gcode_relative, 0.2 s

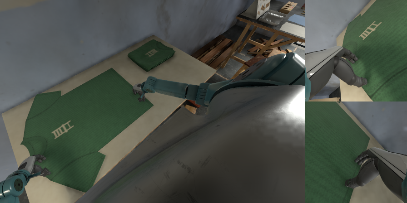R 487 -305 17, 0 0 -100, 100 1 0, 67, tips 15 6 125, 21 88 125, 4 88 125. L 480 304 17, 0 0 -100, -100 -1 0, 67, tips 15 -6 124, 21 -88 125, 4 -88 125. Base. Head -43 57. Camera 81 -47 689, 39 -37 -84, -68 -73 0

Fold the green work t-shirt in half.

T1 G91 G1 X0.7 Y-0.7 Z-1.9 A0.0 B0.0 C0.0 S67.5
T2 G91 G1 X0.0 Y0.1 Z-2.0 A0.0 B0.0 C0.0 S67.5
